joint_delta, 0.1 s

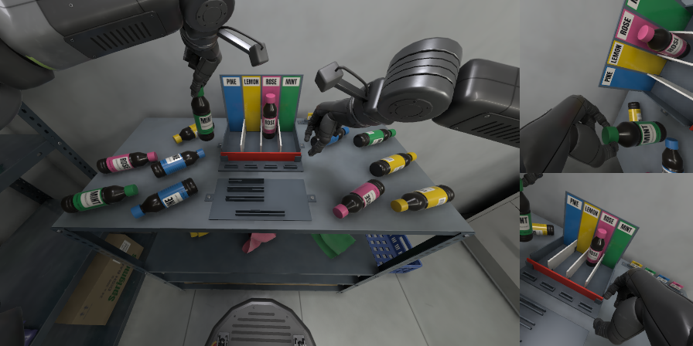R joints 117 50 -88 121 77 -71 78, 480 -110 1024, 2 28 -96, 100 5 4, 21, tips 15 22 124, 15 73 125, 6 43 74, -10 40 66, -21 39 60. L joints 126 26 -92 89 67 -100 37, 573 163 1116, 7 54 -84, -99 13 0, 13, tips 16 -28 124, 15 -65 125, 6 -45 62, -10 -43 56, -22 -42 51. Torso joints 205. Base. Head 2 40. Camera 144 2 1289, 67 2 -74, 3 -100 0

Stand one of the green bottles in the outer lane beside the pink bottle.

R461635514590573572317499t500500500i500500500m500500500r500500500l500500500 L510413489517486477502487t500484495i502516496m500501501r500500500l500500500 T502
